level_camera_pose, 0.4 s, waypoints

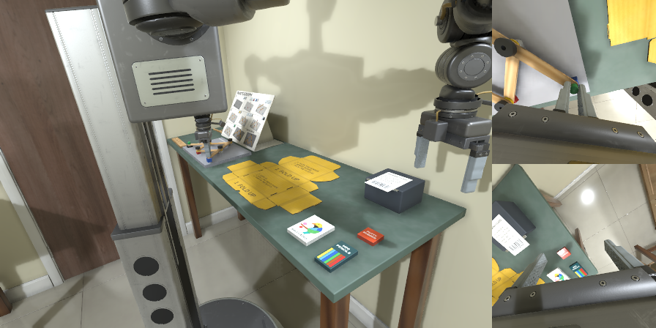R 380 261 487, 0 100 0, 13 0 -99, 110. L -217 406 1146, 0 100 0, 0 0 -100, 15. Base. Camera 1261, -4 38 92, 100 10 0
R595565372500600500513500401110 L446601537500600500500500400015 B500500500

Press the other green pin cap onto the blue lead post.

L445602536500600500497500400000 B500500499
